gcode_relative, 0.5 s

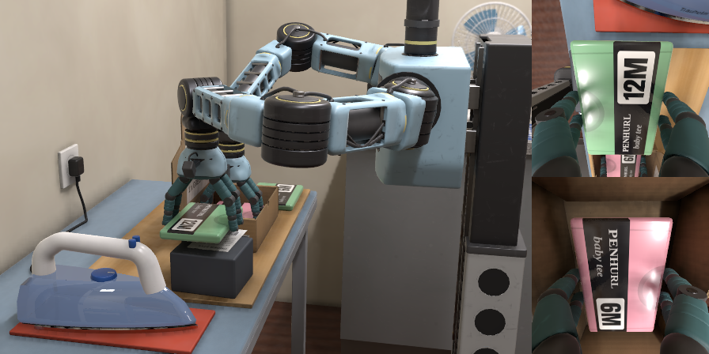R 432 -3 46, 0 0 -100, -100 0 0, 106, tips 19 -59 132, 19 62 131, -19 62 132, -19 -60 133. L 418 247 126, 0 0 -100, 100 0 0, 107, tips 19 62 131, 19 -61 132, -19 -61 132, -19 62 132. Base. Camera 55 1426 561, 20 -94 -28, -98 -21 0

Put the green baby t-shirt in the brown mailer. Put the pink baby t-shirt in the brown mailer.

T1 G91 G1 X0.0 Y0.7 Z-1.7 A0.0 B0.0 C0.0 S91.5
T1 M100 (thumb) 0.0 -4.5 -0.3
T1 M100 (index) 0.0 5.9 -1.5
T1 M100 (middle) 0.0 5.0 -1.3
T1 M100 (ring) 0.0 -4.5 -1.1
T2 G91 G1 X0.0 Y0.0 Z0.0 A0.0 B0.0 C0.0 S92.6
